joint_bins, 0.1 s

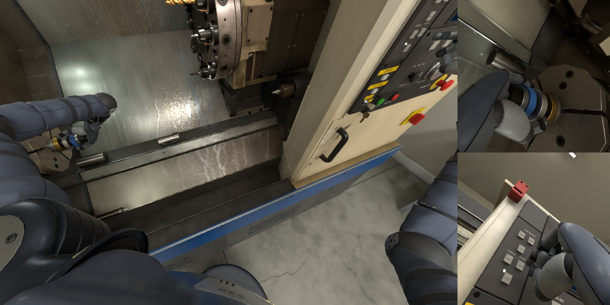R joints 48 15 11 80 109 -48 -67, 690 -239 583, 71 70 0, 0 0 100, 0, tips 21 44 80, 18 48 125, 6 43 74, -10 40 67, -22 39 60. L joints 93 79 -119 69 56 -94 -55, 299 763 251, -63 78 -4, -2 3 100, 40, tips 19 -27 123, 23 -83 125, 4 -82 127, -13 -68 122, -28 -71 109. Torso joints 853. Base. Head 22 50. Camera 124 31 700, 60 24 -77, 37 -93 0

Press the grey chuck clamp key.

126 130 130 131 129 127 130 0 128 128 128 128 128 128 128 128 128 128 128 128 128 128 128 128 128 128 128 128 128 128 69 128 128 128 128 128 128 128 128 128 128 128 128 128 128 128 128 128 128 128 128 128
